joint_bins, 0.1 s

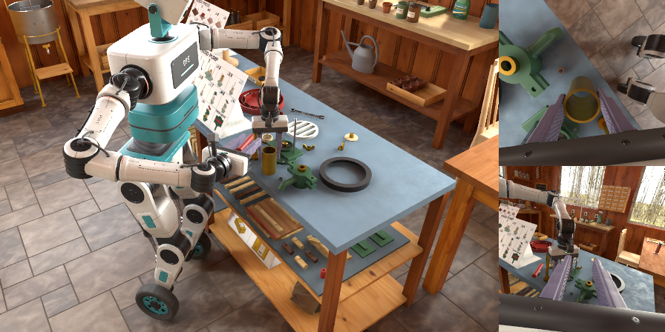R joints 65 81 -75 99 -10 62 -96, 444 -219 337, 16 98 -14, 99 -16 0, 40. L joints 88 25 -107 101 -96 73 9, 422 78 82, 0 0 -100, -93 -37 0, 57. Torso joints 385. Base. Camera 785 -1251 1037, -26 77 -59, 95 31 -1

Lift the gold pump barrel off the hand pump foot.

128 128 128 128 128 128 128 79 127 127 128 126 128 127 127 160 128 128 128 128
